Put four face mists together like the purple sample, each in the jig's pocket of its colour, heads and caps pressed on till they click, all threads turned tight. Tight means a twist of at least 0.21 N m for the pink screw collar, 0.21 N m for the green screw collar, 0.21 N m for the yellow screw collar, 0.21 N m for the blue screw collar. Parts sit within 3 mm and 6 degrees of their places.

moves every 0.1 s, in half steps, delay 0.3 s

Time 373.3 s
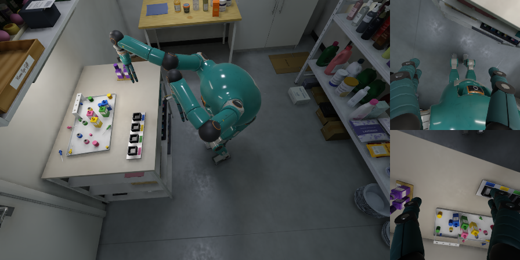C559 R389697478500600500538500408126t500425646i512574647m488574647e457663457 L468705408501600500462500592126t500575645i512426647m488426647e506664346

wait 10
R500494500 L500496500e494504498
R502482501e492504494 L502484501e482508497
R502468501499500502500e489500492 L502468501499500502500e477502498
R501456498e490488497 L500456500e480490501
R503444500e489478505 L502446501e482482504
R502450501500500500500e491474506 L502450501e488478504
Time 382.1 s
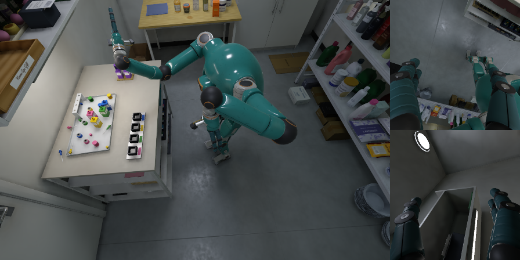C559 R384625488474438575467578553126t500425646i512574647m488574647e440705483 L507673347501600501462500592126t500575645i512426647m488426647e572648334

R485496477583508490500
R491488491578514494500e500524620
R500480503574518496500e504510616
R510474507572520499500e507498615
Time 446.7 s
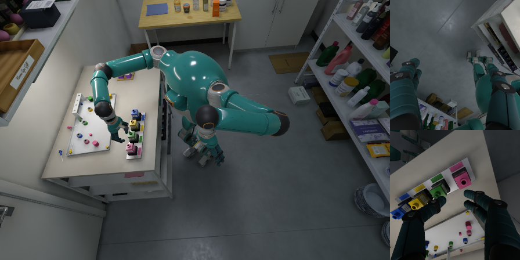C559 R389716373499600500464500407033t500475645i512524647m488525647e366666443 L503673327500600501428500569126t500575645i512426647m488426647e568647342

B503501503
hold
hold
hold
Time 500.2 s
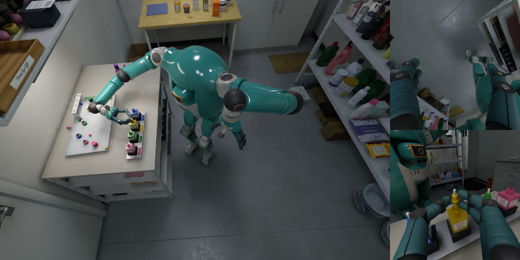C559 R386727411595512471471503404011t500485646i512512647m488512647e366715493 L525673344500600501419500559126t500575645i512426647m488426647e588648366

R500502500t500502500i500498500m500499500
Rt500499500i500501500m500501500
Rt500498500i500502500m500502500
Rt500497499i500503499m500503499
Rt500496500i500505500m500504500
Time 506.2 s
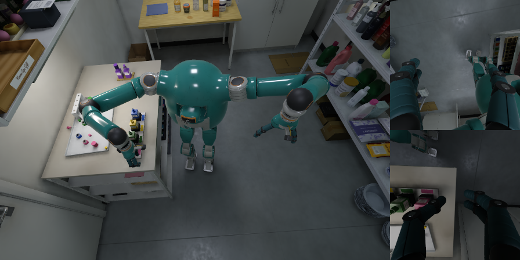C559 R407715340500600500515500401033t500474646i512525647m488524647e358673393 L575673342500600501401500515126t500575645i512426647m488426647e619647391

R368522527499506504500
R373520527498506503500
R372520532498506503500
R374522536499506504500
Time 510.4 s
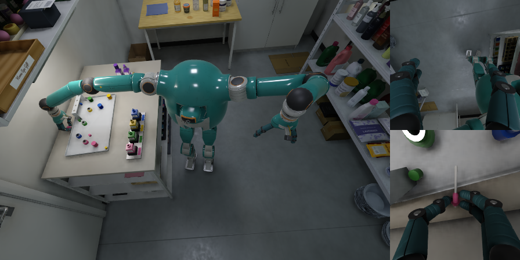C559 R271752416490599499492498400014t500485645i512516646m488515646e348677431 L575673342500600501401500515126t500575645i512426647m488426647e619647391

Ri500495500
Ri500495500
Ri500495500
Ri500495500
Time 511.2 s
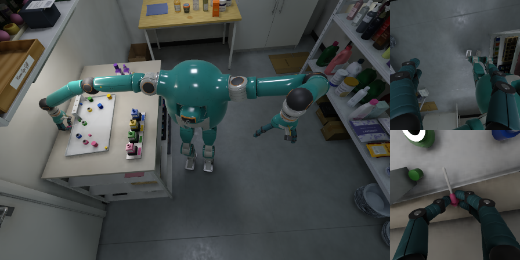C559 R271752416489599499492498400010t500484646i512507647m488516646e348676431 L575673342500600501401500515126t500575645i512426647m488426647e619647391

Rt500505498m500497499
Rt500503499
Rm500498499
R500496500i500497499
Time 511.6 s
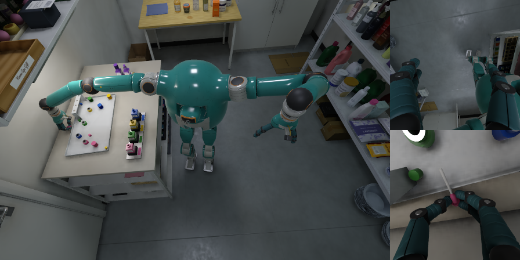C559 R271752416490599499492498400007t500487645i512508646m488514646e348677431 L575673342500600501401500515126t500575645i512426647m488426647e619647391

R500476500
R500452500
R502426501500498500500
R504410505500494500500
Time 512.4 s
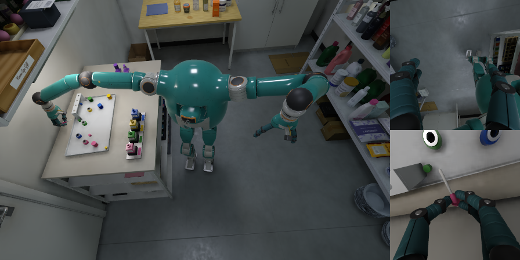C559 R271735417489599499495498400008t500486645i512508646m488514646e350662436 L575673342500600501401500515126t500575645i512426647m488426647e619647391

R547490600496456502500
R555494605498452503500
R562500586498454503500t500504498m500497499e544458583
R566502562499458502500t500505498i500496498e547468582
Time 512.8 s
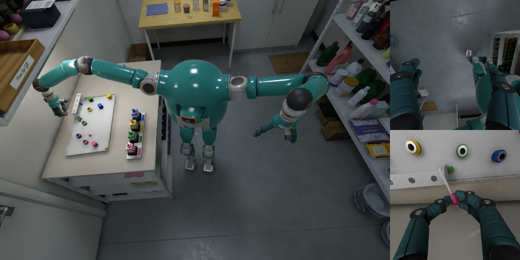C559 R278727432489599494518496402008t500486645i512508646m488514646e356645446 L575673342500600501401500515126t500575645i512426647m488426647e619647391

R570502523499462502500i500495498m500496499e550474572
R572500488498464503500t500503499i500497499m500498500e548472556
R576498448497458505500e545470537
R581498420495450507500m500498499e539470525
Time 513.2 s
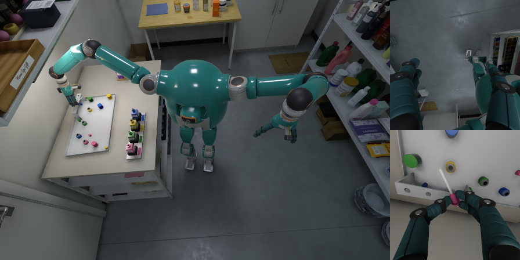C559 R292727449489599488550495413007t500486645i512507646m488514646e367637463 L575673342500600501401500515126t500575645i512426647m488426647e619647391

R578504411495452507500e528476512
R569510417495458507500e517484504
R553530435497466505500
R537550455498474503500
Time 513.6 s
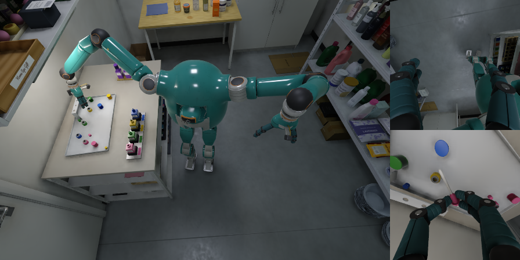C559 R311727434490598481579496438008t500486645i512508646m488514646e375631469 L575673342500600501401500515126t500575645i512426647m488426647e619647391

R520572472498482503500
R508584489498490503500
R502572497499494502500
R500554500t500504499i500496499m500497499
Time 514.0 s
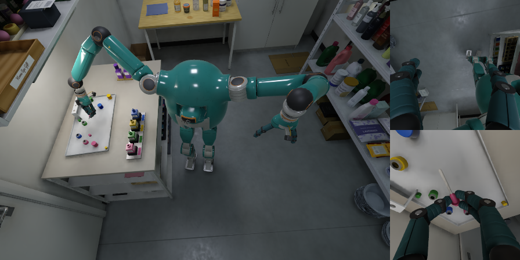C559 R320737423490597477590498456008t500486645i512508646m488514646e373633468 L575673342500600501401500515126t500575645i512426647m488426647e619647391

R499532502i500497499
R502518501
R502508501
R500506500
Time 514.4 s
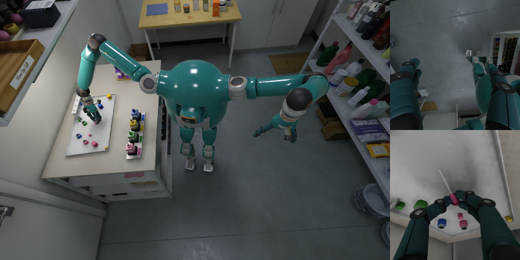C559 R320749423490597476591499459007t500486645i512507647m488514646e367639465 L575673342500600501401500515126t500575645i512426647m488426647e619647391

hold
R500502500
hold
hold
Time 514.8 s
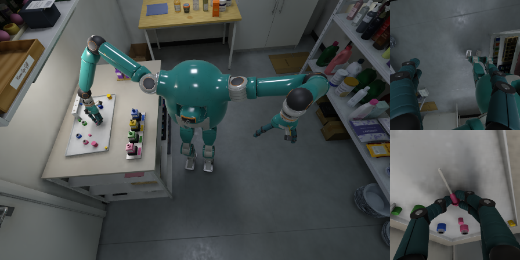C559 R320751423490597476591499458007t500486646i512507646m488514646e366639465 L575673342500600501401500515126t500575645i512426647m488426647e619647391

Rt500502499i500499499m500499499
Rt500501500i500500501m500499500
Rt500498500i500502500m500502500
Rt500497500i500503500m500503500
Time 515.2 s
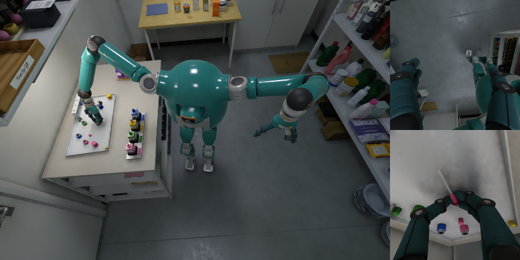C559 R320751423490597476591499458008t500486646i512508646m488514646e366639465 L575673342500600501401500515126t500575645i512426647m488426647e619647391

R500502500t500496500i500505500m500504500
Rt500493499i500514500m500508500
Rt500494500i500516501m500506501
Ri500516501m500503501
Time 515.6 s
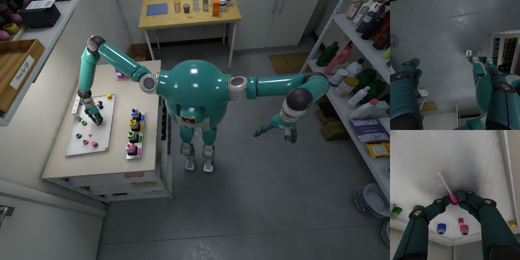C559 R320751423490597476591499458014t500482646i512510646m488517646e366639465 L575673342500600501401500515126t500575645i512426647m488426647e619647391

Ri500512500
Ri500508500
hold
Ri500502501
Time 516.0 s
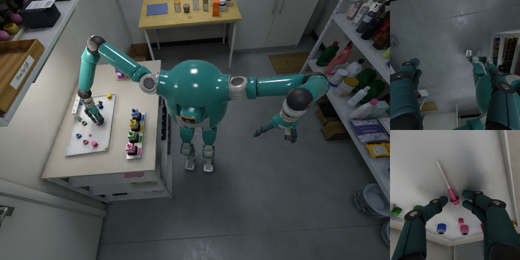C559 R320751423490597476591499458030t500477646i512526646m488522647e366639465 L575673342500600501401500515126t500575645i512426647m488426647e619647391

Ri500500501
Ri500498501
Ri500498501
Ri500497501
Ri500496501
R498490499i500495501
R497472500i500495500
R500466500500506500500
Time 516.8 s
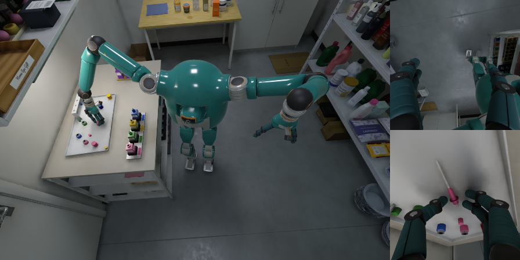C559 R320751423491597476591498458030t500477646i512526647m488522647e366639465 L575673342500600501401500515126t500575645i512426647m488426647e619647391

R500476500500514497500i500499499
R500488500499530492500e502486487
R497494500498550486500e497484476
R498496499497568480500
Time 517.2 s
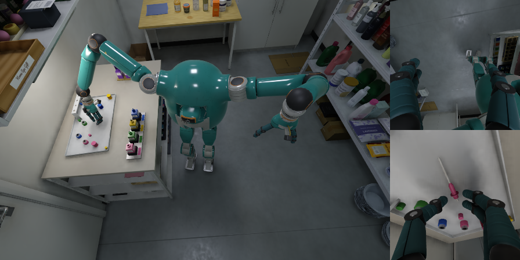C559 R320746423490597476589498455028t500477646i512522647m488522647e369636466 L575673342500600501401500515126t500575645i512426647m488426647e619647391

R501498498497580480500e497490480
R500498500497588480500
R500498500497590480500e498496486
R498498499498590479500e499500492
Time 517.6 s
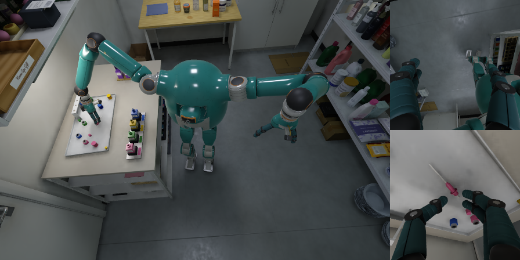C559 R320744422492597479556487418027t500477646i512522647m488522647e368633461 L575673342500600501401500515126t500575645i512426647m488426647e619647391

R500498497497590480500
R501500498498592482500e495498489
R501502498498592482500
R498502499497592483500e496502492
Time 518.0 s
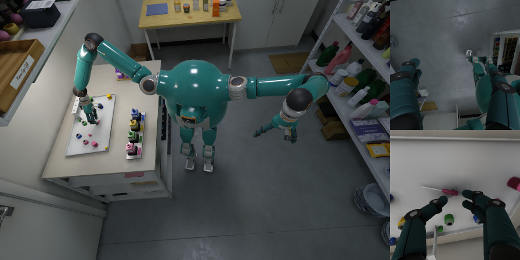C559 R320744422493598482499482402027t500477646i512522647m488522647e368632458 L575673342500600501401500515126t500575645i512426647m488426647e619648391

R498504499499592484500
R500502500500592486500e495500489
R500502500500592486500
R501504498499588487500e494502491
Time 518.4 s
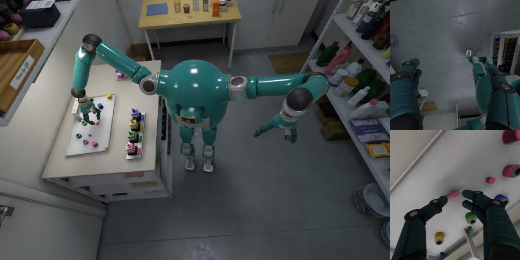C559 R320744422495599486428487432027t500477646i512522647m488522647e367632455 L575673342500600501401500515126t500575645i512426647m488426647e619648391

R501506498500580490500
R498502499500566493500e497502493
R498500499502548494500
R500500500501530496500
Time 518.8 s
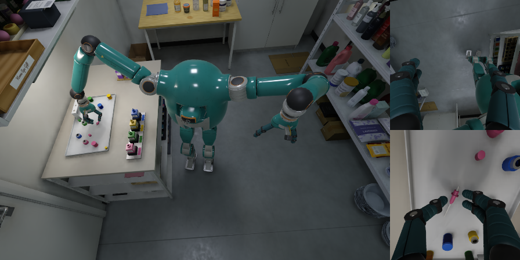C559 R320745422497599489402495482027t500477646i512522647m488522647e366632453 L575673342500600501401500515126t500575645i512426647m488426647e619647391

hold
hold
hold
hold
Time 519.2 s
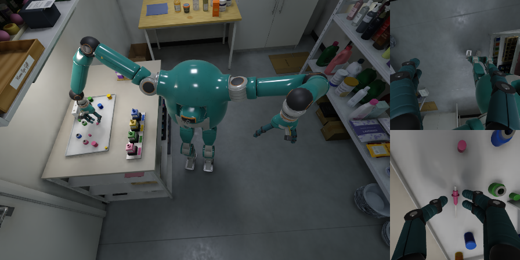C559 R320745422497600491401499514027t500477646i512522647m488522647e366632452 L575673342500600501401500515126t500575645i512426647m488426647e619647391

hold
R501516498502500501500t500503499i500498499m500497499
R500530497504500501500t500506498i500495499m500495499
R500532497t500502500i500499500m500498500
R500526497t500499500m500501500
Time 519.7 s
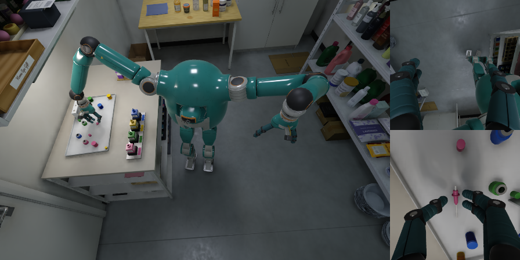C559 R320748422497600492401498514025t500479645i512521646m488520647e365633451 L575673342500600501401500515126t500575645i512426647m488426647e619647391

R502516501t500498501
hold
hold
R500504500
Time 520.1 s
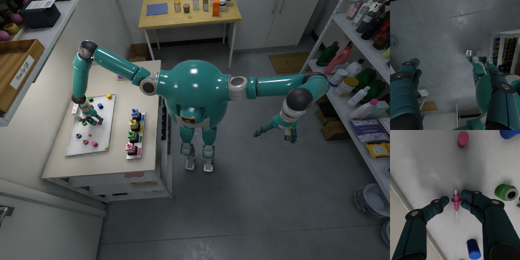C559 R320752422497600493401498514023t500480645i512520646m488519646e362636449 L575673342500600501401500515126t500575645i512426647m488426647e619647391

Rt500503500i500496500m500497500
R500502500t500504500m500496500
Ri500495500
Rt500504500i500495500m500496500
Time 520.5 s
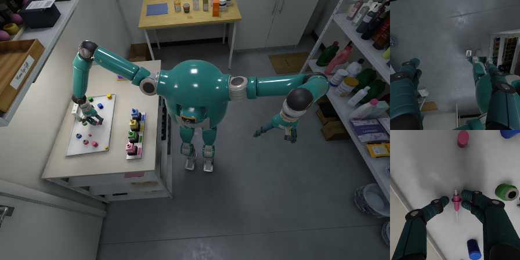C559 R320752422497600493401498514021t500481645i512518646m488519646e362636449 L575673342500600501401500515126t500575645i512426647m488426647e619647391

Rt500504500i500495500m500496500
Ri500495500m500496500
Rt500499500i500499500m500501500
R500502500t500503499i500498499m500498499
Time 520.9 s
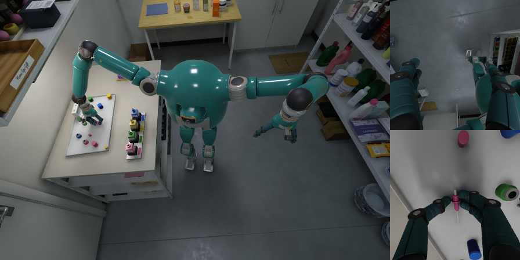C559 R320752422497600493401498514013t500485645i512514647m488515646e362636449 L575673342500600501401500515126t500575645i512426647m488426647e619647391

Rt500506498i500496498m500496499
Rm500496499
Rm500496499
hold
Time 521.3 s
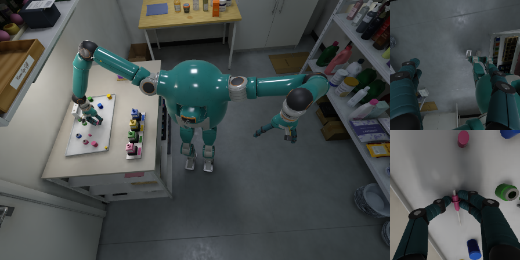C559 R320752422497600493401498514012t500485645i512513647m488515646e362636449 L575673342500600501401500515126t500575645i512426647m488426647e619647391

hold
R500484500
R500466500
R498448499t500503499i500498499m500497499
R500442500
R500450500
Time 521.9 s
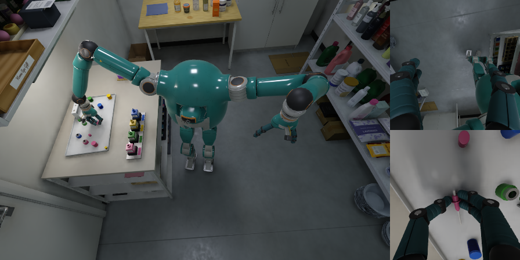C559 R320748422497600493401498514011t500486645i512513646m488515646e364634450 L574673342500600501401500515126t500575645i512426647m488426647e619647391

R501464498i500497499
R500482500
hold
hold
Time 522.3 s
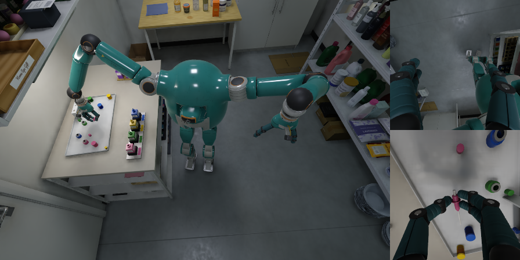C559 R320738422497600493401498514011t500486645i512513646m488515646e369628453 L575673342500600501401500515126t500575645i512426647m488426647e619647391

R498500499
B499500499
R500500500 B491498494
B477495486
B462493477
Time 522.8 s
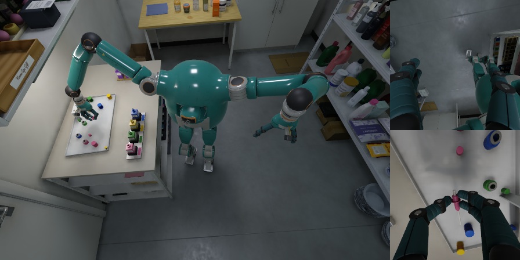C559 R320737422497600493401498514011t500486645i512513646m488515646e369628453 L574673342500600501401500515126t500575645i512426647m488426647e619647391

B451492470
B447491468
B453491471
B464493477
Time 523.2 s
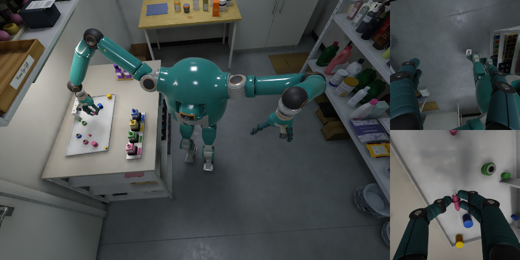C559 R319737442497600494402498519011t500486645i512513646m488515646e370628475 L569673349500600501402500520126t500575645i512426647m488426647e616647398

B478496485
hold
hold
hold
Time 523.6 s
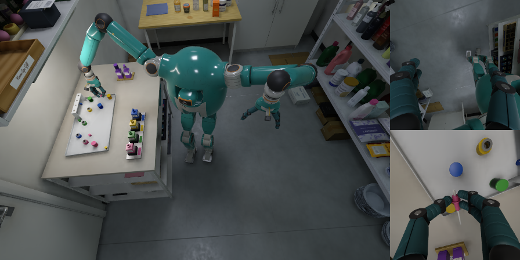C559 R320737476496600493404498527011t500486645i512513646m488515646e373628501 L562673364500600500404500528126t500575645i512426647m488426647e613647406

hold
hold
hold
hold
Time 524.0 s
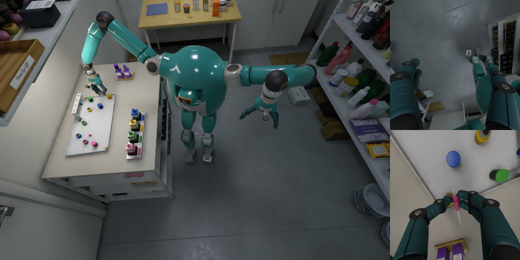C559 R321737476496600494404498527011t500486645i512513646m488515646e373628500 L562673363500600501404500528126t500575645i512426647m488426647e613647406

hold
R503480492e510494510
R510460483500496497500e517490517
R526456460498486489500e512494514
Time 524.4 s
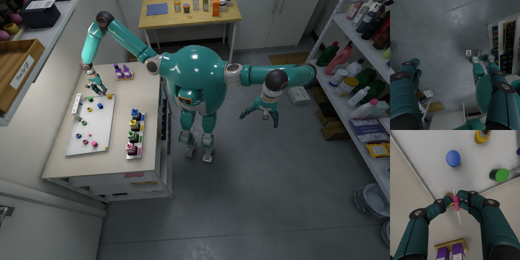C559 R321737477496600494404498527011t500486645i512513646m488515646e373628501 L562673363500600501404500528126t500575645i512426647m488426647e613647406

R540462433496478478500
R553472408494468471500
R561478394488460465500t500504499m500496499
R564482389485454460500t500505498m500495498
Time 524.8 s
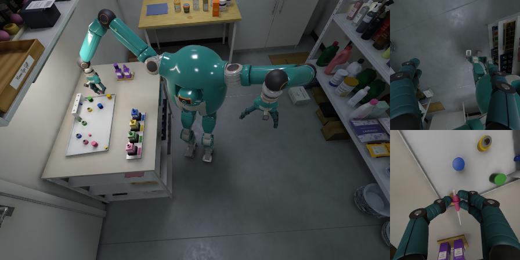C559 R325729470502600493402503520011t500486645i512513646m488515646e375627503 L562673363500600501404500528126t500575645i512426647m488426647e613647406

R564482389480452456500i500496499
R563482390475452455500
R564482389469452454500
R566484390463454452500
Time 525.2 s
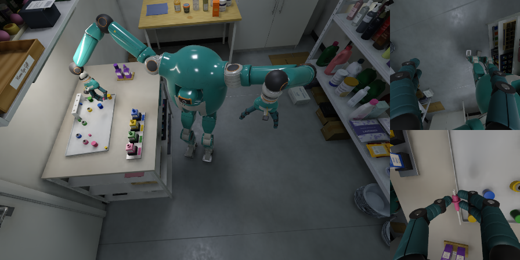C559 R339724448532594490405530488011t500486645i512513646m488514646e366637499 L562673363500600501404500528126t500575645i512426647m488426647e613647406

R566486390459456454500
R566486390455460453500
R566484390452464454500t500504499i500498500m500497499
R564486393452472456500i500497499e478598428
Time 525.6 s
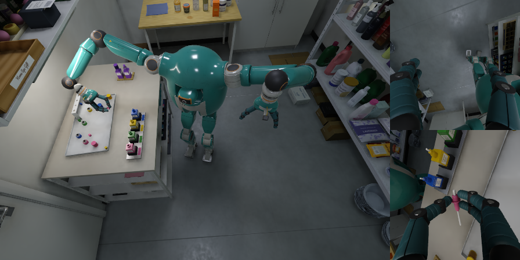C559 R354720424566574487432552448011t500486645i512513646m488514646e354654487 L562673363500600501404500528126t500575645i512426647m488426647e613647406

R563486397453478459500i500497499e485616431
R563488400455482460500t500505498m500496499e500618431
R568484394453486462500i500496499e513616416
R567484395457490467500i500497499e527608414
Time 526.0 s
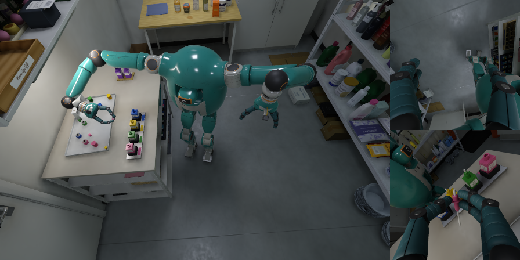C559 R370715398591538487470542415011t500485645i512513647m488514646e349676470 L562673363500600501404500528126t500575645i512426647m488426647e613647406

R560488405465494473500e537598416
R546492428475498480500t500504499e536574432
R533492450483498486500e529548452
R517494473e517524473
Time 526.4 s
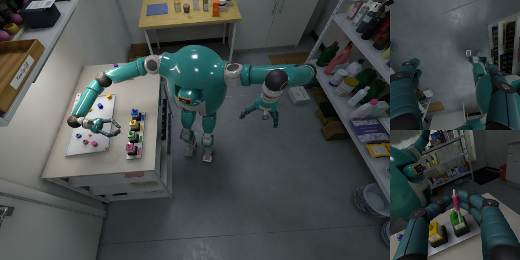C559 R384711376599510488486519403011t500486645i512513647m488515646e354699452 L562673363500600501404500528126t500575645i512426647m488426647e613647406

hold
R501498498500502500500
hold
hold
